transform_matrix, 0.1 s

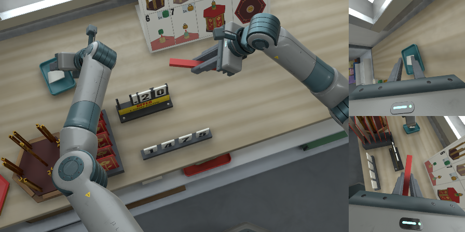R 688 -44 990, 28 50 -82, 87 -49 0, 18. L 894 323 890, 48 47 -74, -10 -81 -58, 30. Camera 203 231 2132, 31 -13 -94, -40 -92 0
right matrix: 0.402 0.872 0.279 0.688 0.715 -0.489 0.500 -0.044 0.572 -0.001 -0.820 0.990; gripper: 0.018
left matrix: 0.872 -0.099 0.479 0.894 -0.350 -0.812 0.468 0.323 0.342 -0.576 -0.743 0.890; gripper: 0.030

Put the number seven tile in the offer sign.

right matrix: 0.402 0.872 0.279 0.688 0.715 -0.489 0.499 -0.044 0.572 -0.001 -0.820 0.990; gripper: 0.000
left matrix: 0.860 -0.155 0.487 0.862 -0.390 -0.814 0.430 0.296 0.330 -0.560 -0.760 0.932
